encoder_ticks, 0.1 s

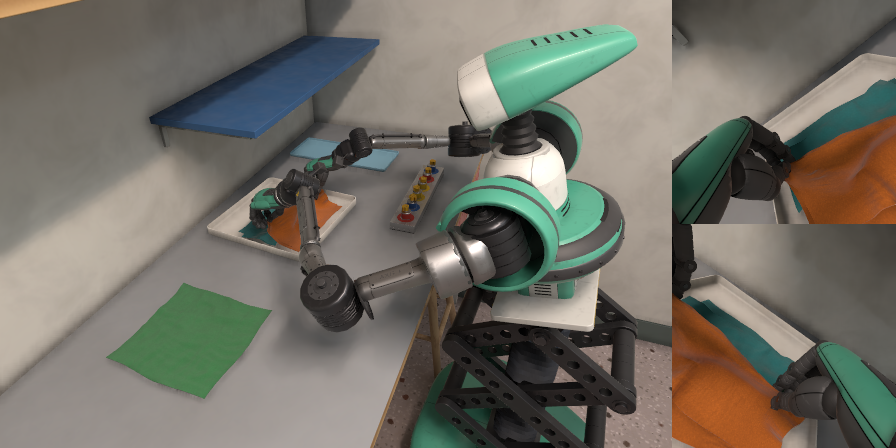R joints 72 42 -59 102 35 -66 54, 648 -121 52, 19 11 -98, 98 5 19, 0, tips 15 39 126, 22 54 127, 4 53 128, -12 47 121, -28 49 109. L joints 79 34 -64 96 34 -67 55, 666 68 69, 20 -11 -97, -97 8 -21, 0, tips 15 -53 119, 23 -59 126, 4 -57 125, -12 -51 122, -28 -54 109. Torso joints 150. Base. Camera -2 900 760, 41 -72 -56, -88 -46 -5
2870,2528,1372,3211,2445,1296,2658,0,15,39,126,22,54,127,4,53,128,-12,47,121,-28,49,109,2941,2433,1320,3140,2434,1287,2676,0,15,-53,119,23,-59,126,4,-57,125,-12,-51,122,-28,-54,109,150,0,0,2048

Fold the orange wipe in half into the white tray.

2868,2520,1370,3191,2441,1308,2652,0,17,65,117,20,40,121,5,42,122,-12,48,121,-28,49,109,2936,2424,1316,3116,2426,1306,2671,0,22,-86,92,19,-29,109,5,-42,118,-12,-51,122,-28,-55,109,150,0,0,2048
